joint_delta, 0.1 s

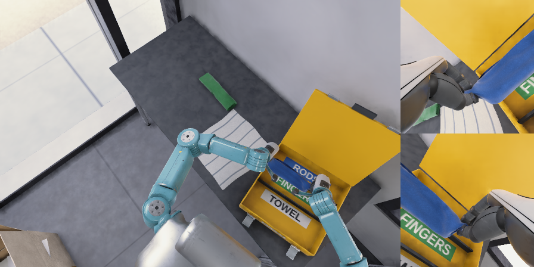R joints 94 35 -77 104 57 -82 60, 573 -122 202, 0 0 -100, 99 12 0, 0, tips 16 39 124, 22 52 126, 4 44 123. L joints 86 26 -66 106 45 -100 70, 552 92 201, 0 0 -100, -100 -7 0, 0, tips 17 -36 125, 21 -52 126, 2 -47 124. Torso joints 263. Base. Camera 125 19 1339, 26 29 -92, 68 -73 -4

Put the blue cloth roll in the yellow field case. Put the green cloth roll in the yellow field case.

R500499500499501500499500t502530486i497478489m501494496 L500501501499501501499500t502468485i498523489m502508495 B500496500
